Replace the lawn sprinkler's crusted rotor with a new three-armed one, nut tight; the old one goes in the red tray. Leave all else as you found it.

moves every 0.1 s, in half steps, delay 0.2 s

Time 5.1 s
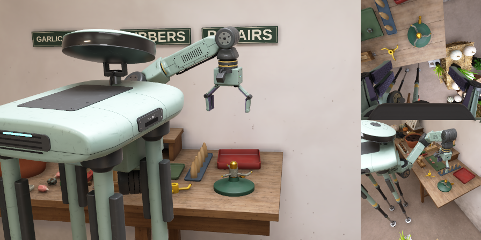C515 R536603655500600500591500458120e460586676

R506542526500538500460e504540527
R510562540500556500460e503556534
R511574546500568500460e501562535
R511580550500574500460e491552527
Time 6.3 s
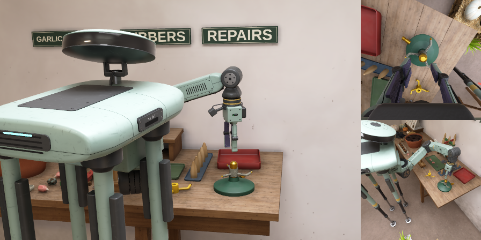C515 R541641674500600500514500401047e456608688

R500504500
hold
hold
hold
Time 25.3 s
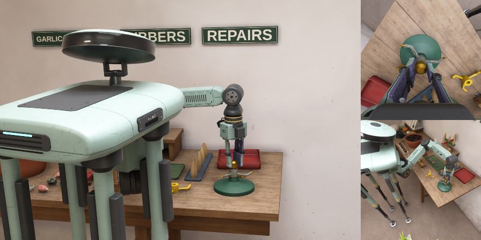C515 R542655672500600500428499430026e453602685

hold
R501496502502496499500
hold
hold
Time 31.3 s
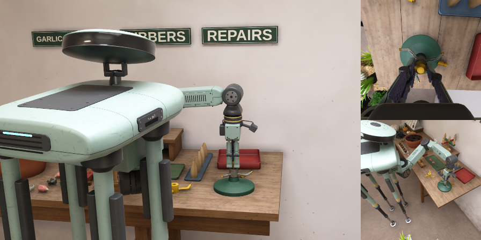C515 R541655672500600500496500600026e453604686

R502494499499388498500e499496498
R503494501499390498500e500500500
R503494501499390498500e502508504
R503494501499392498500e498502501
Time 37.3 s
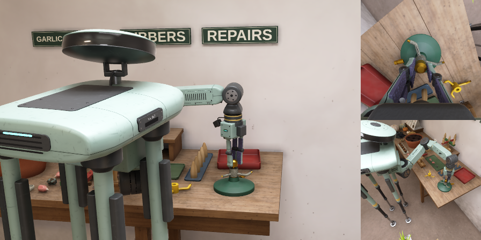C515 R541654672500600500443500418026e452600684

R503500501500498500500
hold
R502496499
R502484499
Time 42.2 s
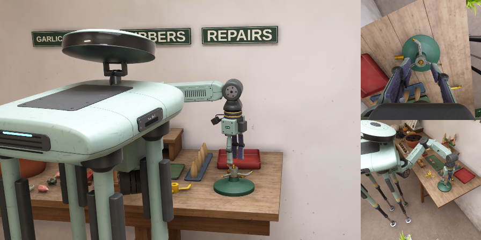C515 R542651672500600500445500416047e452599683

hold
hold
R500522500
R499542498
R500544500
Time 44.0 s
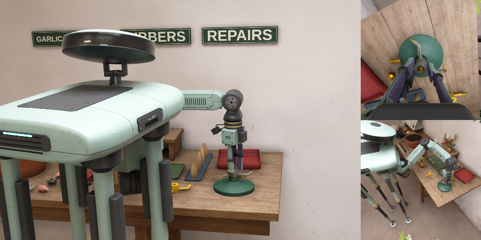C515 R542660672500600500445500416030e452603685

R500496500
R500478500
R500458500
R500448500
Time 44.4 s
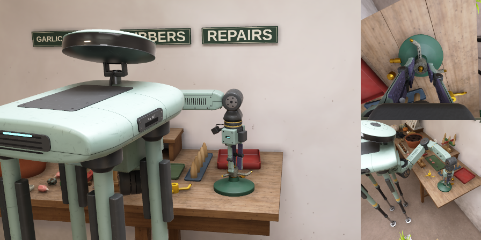C515 R542658672500600500445500416030e452602685

R499448503
R504446522
R508452545
R512472572
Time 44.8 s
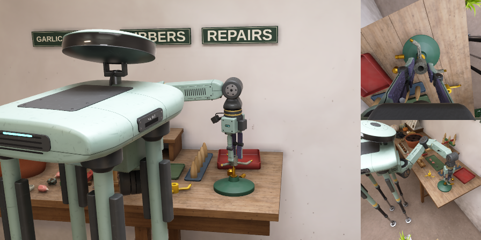C515 R542646674501600500445500416030e453597683

R517492592
R518500602500500500500e527522514
R518502602
R518502602
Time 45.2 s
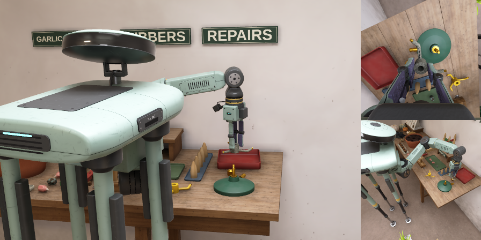C515 R545642692500600499445499416030e457599684

R518502602
R518502602
R518502602
R518506598
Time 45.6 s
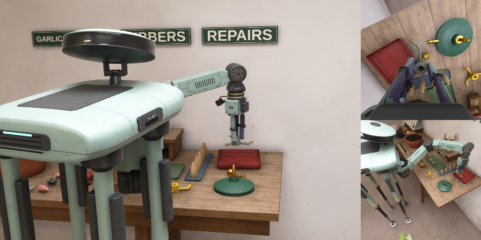C515 R549642715500600498445499416030e467603685

R518514598
R517540585
R512566567
R507586543
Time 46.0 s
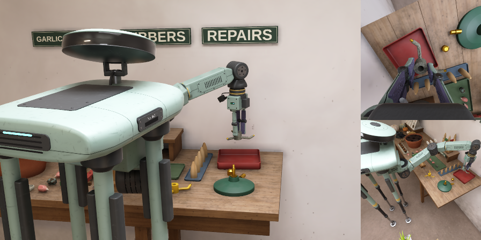C515 R553646735500600498445499416030e481608685

R504592518
R502580504
R500562500
R500544500
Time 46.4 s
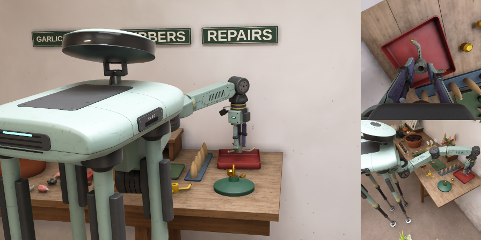C515 R554664740500600500445500416030e481616688

R500528500
R500514500
R500504500
hold
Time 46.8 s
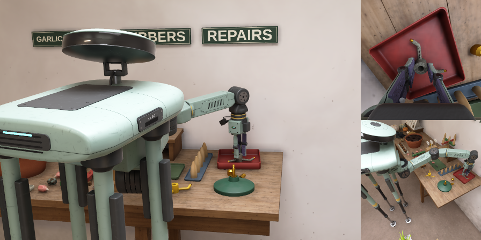C515 R554671740500600500445500416030e480619689

hold
R500502500500500500517
hold
hold
hold
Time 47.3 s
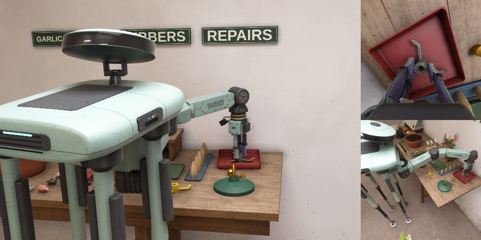C515 R554671740500600500445500416035e480620689

hold
hold
R500488500
R500466500
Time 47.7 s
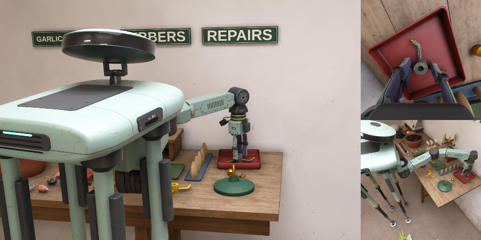C515 R554671740500600500445500416047e480620689

R498440496
R494420492
R475424476
R450454446
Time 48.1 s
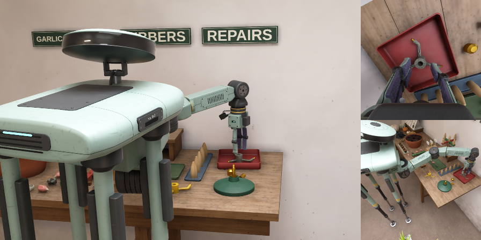C515 R553659740500600500445500416047e481614687

R430482429
R424496421e383488501
R425500418e393492494
R424502416e396492488
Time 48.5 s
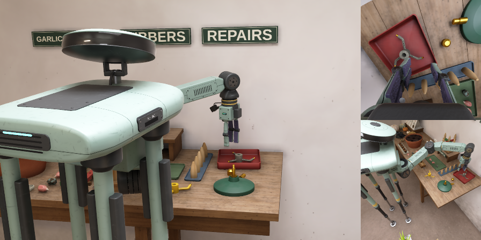C515 R540653726501600501445501416047e459608688

R423500419e405492481
R425502418e409494477
R425502418e414496473
R426500420
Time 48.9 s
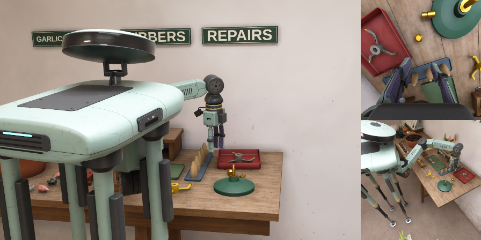C515 R523653708501600501445501416047e437606683

R423502419
R423502419
R424502416e421506456
R425500418e425510454
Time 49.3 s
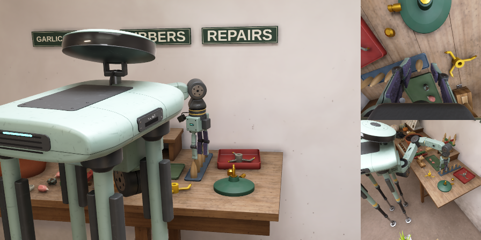C515 R507653690501600501445501416047e418605675

R427510422e427514451
R431526426e433524452
R448542443
R471552467
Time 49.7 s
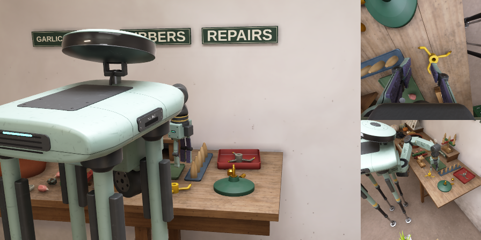C515 R491655673500600501445501416047e402608664

R489546487
R498524496
R499508498
hold
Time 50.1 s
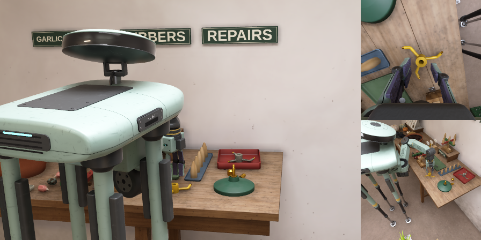C515 R487664669500600500445500416047e397612662

hold
hold
R500520500
R499536498
R499536498
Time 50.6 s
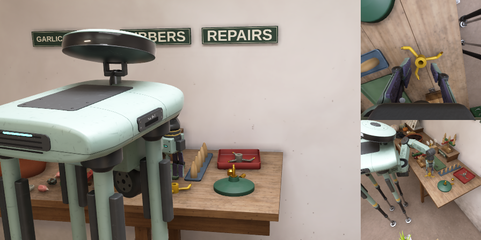C515 R487666669500600500445500416047e397613662

R499528498
hold
R500504500
hold
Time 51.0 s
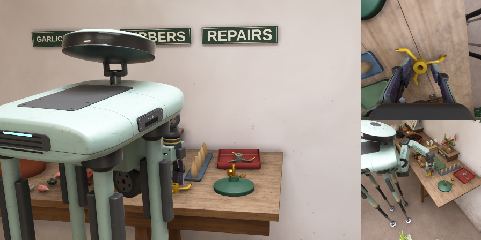C515 R487672668500600500445500416047e397615662

hold
R500500500500500500460
R500500500500500500460
R500500500500500500460
R500500500500500500460
R500500500500500500463
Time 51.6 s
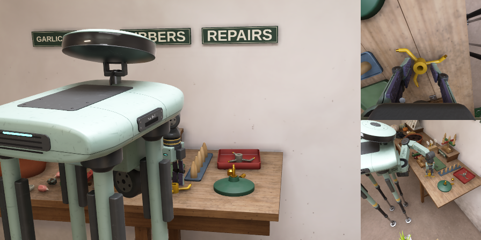C515 R487672668500600500445500416041e397615662

hold
hold
hold
R500496500
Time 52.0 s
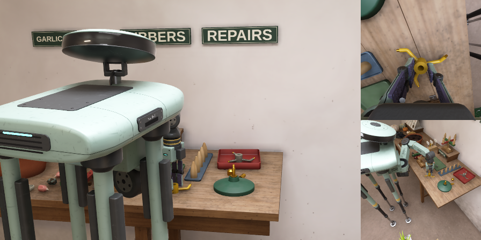C515 R487672668500600500445500416030e397615662

R500478500
R500454500e504488498
R500428500
R505412502
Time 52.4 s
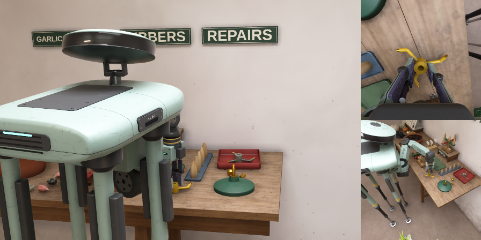C515 R487669669500600500445500416030e397614662

R521406501
R541412502
R569438505
R591468505e586456545
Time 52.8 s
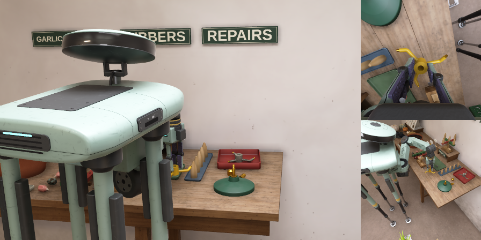C515 R490649669500600500445500416030e403603662

R603486506500502500500e597464549
R604496508e599488554
R607500506e606506558
R605504507e603502544
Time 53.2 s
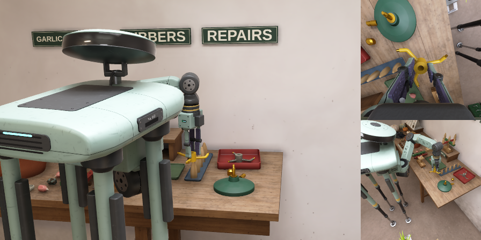C515 R510642670499600499444499417030e424596673

R605502507e600490528
R598502506e597504527
R573514505e574528529
R546526504e546530522
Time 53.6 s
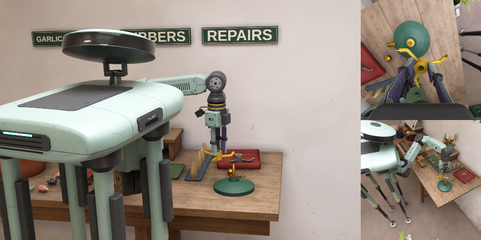C515 R533642671499600499444499417030e447596681

R523520502e520518510
R507510501
hold
R498502501
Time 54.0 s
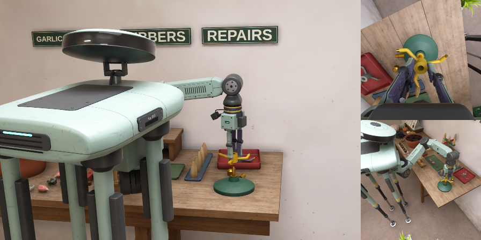C515 R542646672500600500444500417030e453600684

hold
hold
hold
R502510499
R502522499
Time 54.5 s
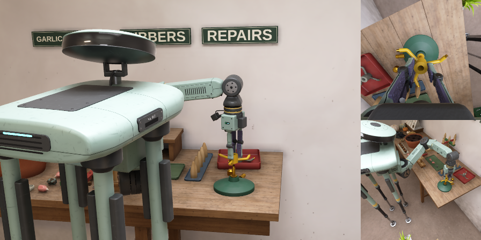C515 R541647672500600500444500417030e453600684

R500532500
R500536500
R500536500
R500534500
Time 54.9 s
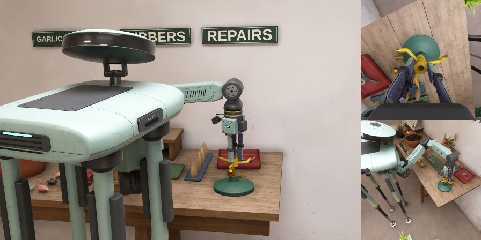C515 R542652672500600500444500417030e453602685

R500530500
R500522500
R500512500
hold
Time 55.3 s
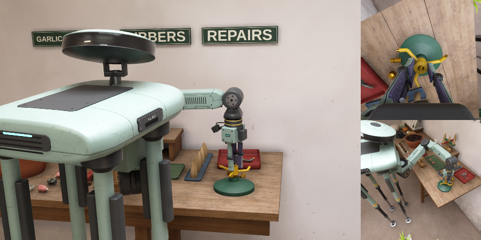C515 R542659672500600500444500417030e453605686

hold
R500502500500502500514
hold
R500502500500500500500
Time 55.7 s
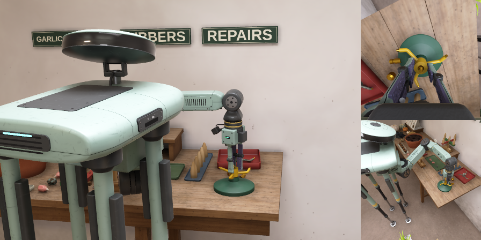C515 R542660672500600500444500417030e452605686

hold
hold
hold
R500500500
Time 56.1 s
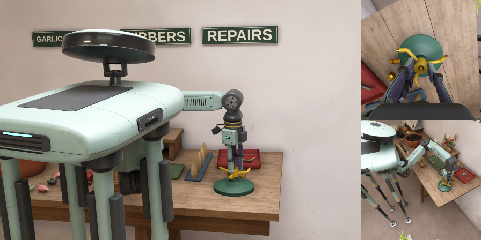C515 R542660672500600500444500417036e452605686

hold
R500488500
R500468500
R499450512
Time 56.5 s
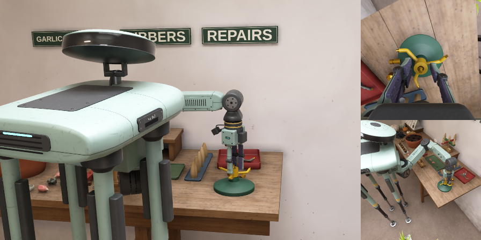C515 R542659672500600500444500417044e452605686

R500444533500498500500e500488496
R501456562500496500500
R500480589500496500500
R500500602500494500500
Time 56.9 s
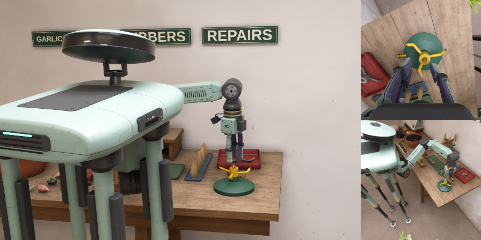C515 R542648679500600500445500416044e452602685

R500510606500494500500
R499532591503496501500
R500564564503496501500
R500576538
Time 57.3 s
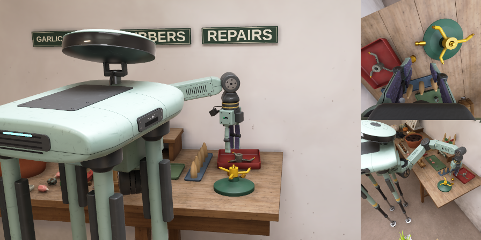C515 R541651701500600499448499414044e454605686

R501568515e494538512
R501546502
R499524498
R499508498
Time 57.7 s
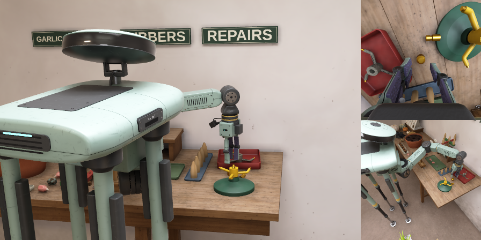C515 R542665706500600500449500414044e453613689

hold
hold
hold
R500518500
R502534499
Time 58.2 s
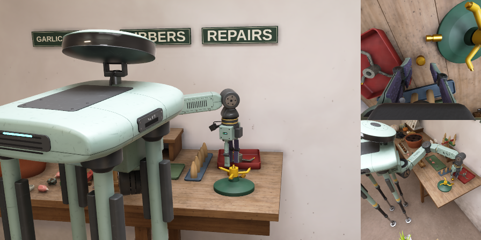C515 R542666706500600500449500414044e453613689

R502536499
R502528499
R499524498
R499522498
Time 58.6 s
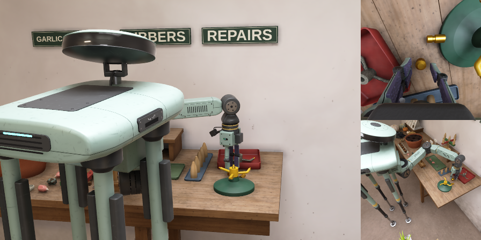C515 R542673706500600500449500414044e453616690

R500512500
hold
hold
R500500500500500500460
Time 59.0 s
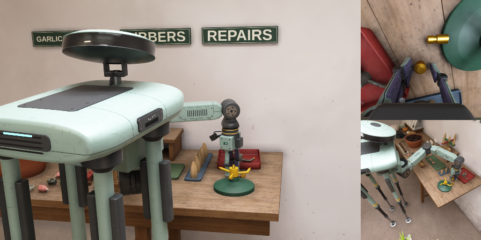C515 R542676705500600500449500414044e453617690

R500500500500500500460
R500500500500500500460
R500500500500500500461
hold
hold
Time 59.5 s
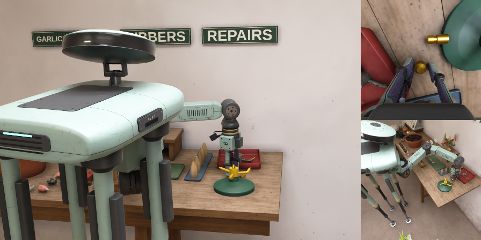C515 R542676705500600500449500414028e453617690

hold
hold
R500496500
R500476500
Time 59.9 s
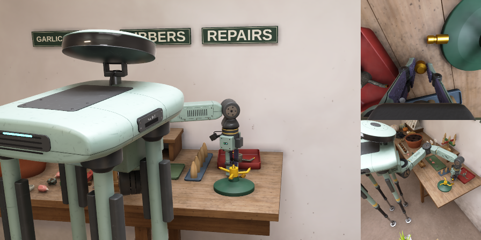C515 R542676705500600500449500414026e453617690

R500452500
R500424500
R501406497
R499402480
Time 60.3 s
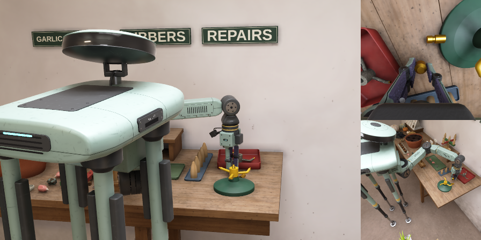C515 R542669705500600500449500414026e453613689

R499412456
R498446428e495472489
R501478404500502500500
R500494394
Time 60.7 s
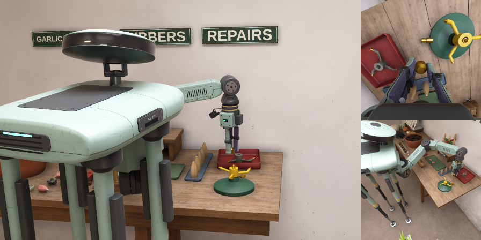C515 R542649699500600501449501414026e453603685

R498500399
R499514423
R502524448
R501520475
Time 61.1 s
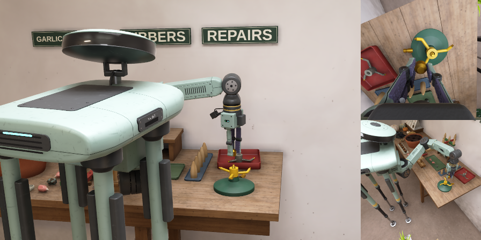C515 R541647677500600501448501414026e452600684

R500510491
R500504500
R501502502
hold
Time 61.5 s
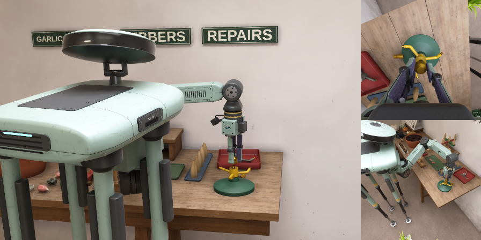C515 R541651672500600500449500414026e452600684

hold
R500504500
R500508500
R500510500
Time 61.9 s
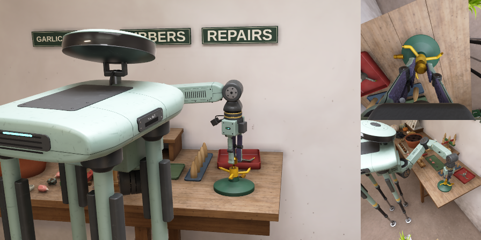C515 R542652672500600500449500414026e452600684

R500512500
hold
hold
hold
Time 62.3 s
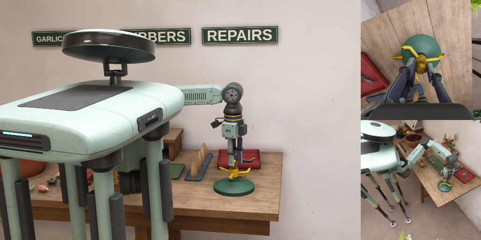C515 R542654672500600500449500414026e452601685

R499504498
R500510500500508500500e501514506
R500508500500546500500e504530513
R502506499500588500500
R502506499500606500500
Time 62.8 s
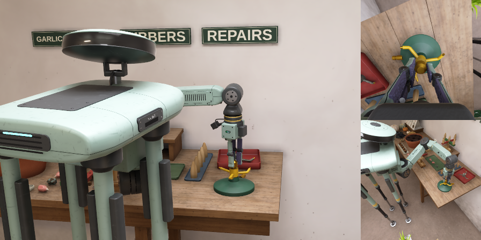C515 R541654672500600500443500418026e453604686

R502506499500610500500
R502506499500608500500
R502506499500610500500e503516505
R502506499498610501500
